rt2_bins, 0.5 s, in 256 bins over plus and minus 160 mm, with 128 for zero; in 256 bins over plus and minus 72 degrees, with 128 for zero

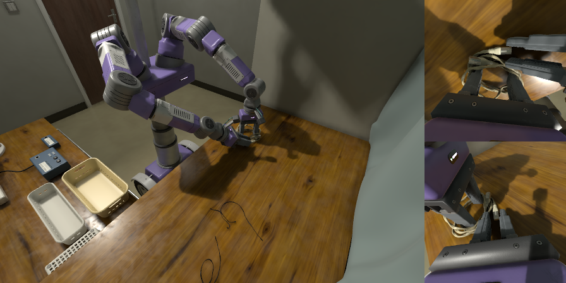R 601 -3 18, 49 70 -52, 82 -57 0, 23. L 579 54 13, 0 1 -100, -73 -69 -1, 54. Camera 867 -599 579, -45 59 -66, 80 61 0

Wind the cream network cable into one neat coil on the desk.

0 128 128 128 128 128 128 247 128 128 128 128 128 128 104
